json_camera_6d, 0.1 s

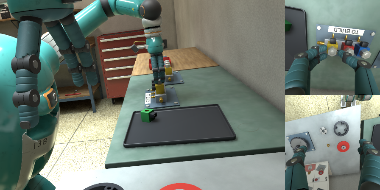R -101 -5 326, 13 95 30, 17 -32 93, 126, tips 0 -75 146, 12 74 147, -12 74 147. L 58 -62 925, 13 94 30, -3 -30 95, 26, tips 0 22 145, 12 -21 147, -12 -21 146. Base. Camera 317, -13 -95 -30
{"right": {"position": [-0.101, -0.005, 0.326], "rotation": [-0.976, 0.067, 0.205, 0.174, -0.317, 0.932], "gripper": 0.126, "thumb": [0.000, -0.075, 0.146], "index": [0.012, 0.074, 0.147], "middle": [-0.012, 0.074, 0.147]}, "left": {"position": [0.058, -0.062, 0.925], "rotation": [-0.991, 0.134, 0.015, -0.026, -0.298, 0.954], "gripper": 0.026, "thumb": [0.000, 0.022, 0.145], "index": [0.012, -0.021, 0.147], "middle": [-0.012, -0.021, 0.146]}, "base": [0.000, 0.000, 0.000]}

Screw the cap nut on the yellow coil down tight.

{"right": {"position": [-0.101, -0.005, 0.326], "rotation": [-0.976, 0.067, 0.205, 0.174, -0.317, 0.932], "gripper": 0.126, "thumb": [0.000, -0.075, 0.146], "index": [0.012, 0.074, 0.147], "middle": [-0.012, 0.074, 0.147]}, "left": {"position": [0.059, -0.059, 0.927], "rotation": [-0.991, 0.132, 0.023, -0.018, -0.300, 0.954], "gripper": 0.017, "thumb": [0.000, 0.018, 0.145], "index": [0.012, -0.017, 0.147], "middle": [-0.012, -0.018, 0.147]}, "base": [0.000, 0.000, 0.000]}
